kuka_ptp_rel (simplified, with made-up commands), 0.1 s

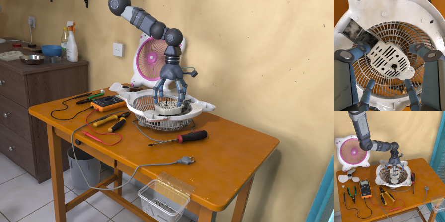R joints -16 3 73 9 -73 120, 312 67 921, 7 -3 -100, -38 -93 0, 119, tips 0 -67 146, 67 0 146, 0 68 146, -67 0 146. Torso joints 677. Base. Camera 881 -819 1310, -50 77 -39, 81 58 10

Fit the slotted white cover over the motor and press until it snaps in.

PTP_REL {A1 1.25, A2 0.83, A3 -1.05, A4 -2.67, A5 -0.76, A6 1.08}
GRIP(100.6)
SET_thumb({thumb_x 0.0, thumb_y 1.6, thumb_z 0.0})
SET_index({index_x -3.5, index_y 0.0, index_z -0.3})
SET_middle({middle_x 0.0, middle_y -3.8, middle_z 0.0})
SET_ring({ring_x 3.7, ring_y 0.0, ring_z 0.0})
